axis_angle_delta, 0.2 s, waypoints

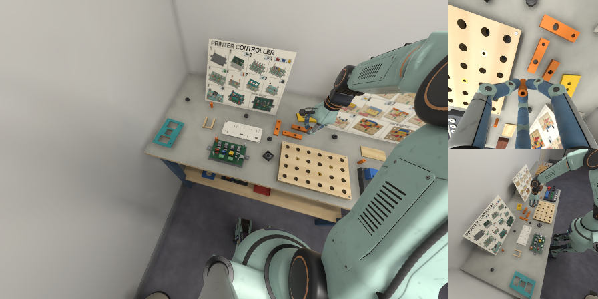R 505 -35 117, 1 -1 -100, 98 -22 1, 10, tips 0 -14 147, 11 7 146, -10 6 147. Base. Camera 32 228 669, 44 13 -89, 28 -96 0

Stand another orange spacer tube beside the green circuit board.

position: -2.3 5.3 0.0; rotation: 0.09 0.02 1.00 5.5; gripper: 0.0; thumb: 0.0 0.9 -0.4; index: -0.9 -0.8 -0.6; middle: 1.0 -0.6 -0.6
base: 0.0 0.0 0.0
